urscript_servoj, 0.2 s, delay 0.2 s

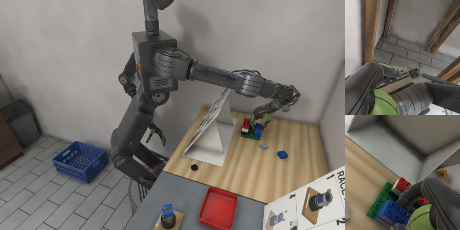R joints 76 32 -102 46 123 -92 -132, 488 -271 832, 0 -1 -100, -79 61 -1, 26, tips 15 26 124, 23 67 125, 6 66 125, -11 42 56, -22 42 51. L joints -37 25 -28 68 130 -33 -81, -9 112 556, -35 -70 -63, -94 27 21, 96, tips 15 12 123, 21 -106 124, 4 -106 125, -12 -107 122, -28 -104 102. Torso joints 449. Base. Camera -155 -1000 1464, 21 83 -53, 96 -27 -4
servoj([1.3305, 0.5535, -1.7841, 0.8026, 2.1444, -1.6095, -2.3109]) # right
rq_move(187) # right
set_thumb([0.015, 0.026, 0.124]) # right
set_index([0.023, 0.067, 0.125]) # right
set_middle([0.006, 0.066, 0.125]) # right
set_ring([-0.011, 0.042, 0.056]) # right
set_little([-0.022, 0.042, 0.051]) # right
servoj([-0.6515, 0.4359, -0.4888, 1.1894, 2.2708, -0.5698, -1.4124]) # left
rq_move(0) # left
set_thumb([0.015, 0.012, 0.123]) # left
set_index([0.021, -0.106, 0.124]) # left
set_middle([0.004, -0.106, 0.125]) # left
set_ring([-0.012, -0.107, 0.122]) # left
set_little([-0.028, -0.104, 0.102]) # left
set_torso([0.449])
set_base([0.000, 0.000, 0.0000])

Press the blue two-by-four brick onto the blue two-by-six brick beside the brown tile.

servoj([1.3246, 0.5480, -1.7845, 0.7961, 2.1397, -1.6081, -2.3149]) # right
rq_move(226) # right
set_thumb([0.018, 0.057, 0.112]) # right
set_index([0.021, 0.050, 0.120]) # right
set_middle([0.005, 0.051, 0.119]) # right
set_little([-0.021, 0.041, 0.051]) # right
set_ring([-0.013, -0.107, 0.122]) # left
set_base([0.000, 0.000, 0.0001])
